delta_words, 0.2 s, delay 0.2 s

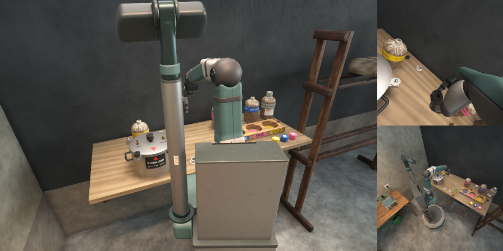R -37 475 1107, 0 100 0, -30 0 95, 13, tips 15 27 124, 15 67 125, 7 44 63. Base. Camera 762, -2 46 89, 100 4 0

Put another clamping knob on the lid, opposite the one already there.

R left 93 down 40 near 14 ccw 10 close 13t501512497i502489497m500500500 B500500500
